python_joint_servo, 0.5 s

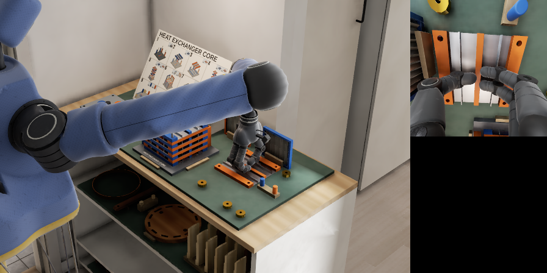R joints 117 44 -127 109 -67 12 -30, 731 -309 23, 0 -1 -100, -100 -4 0, 5, tips 0 -15 159, 15 12 160, -15 12 160. Torso joints 608. Camera -580 -1558 1247, 57 64 -52, 75 -67 0
arm.servo_j([2.045, 0.764, -2.225, 1.908, -1.176, 0.206, -0.532])
arm.gripper.move(0.005)
arm.move_thumb(0.000, -0.015, 0.159)
arm.move_index(0.015, 0.012, 0.160)
arm.move_middle(-0.015, 0.012, 0.160)
torso.move(0.608)

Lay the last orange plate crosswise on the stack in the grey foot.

arm.servo_j([2.048, 0.764, -2.223, 1.908, -1.180, 0.209, -0.532])
arm.gripper.move(0.000)
arm.move_thumb(0.000, -0.010, 0.156)
arm.move_index(0.015, 0.007, 0.158)
arm.move_middle(-0.015, 0.008, 0.159)
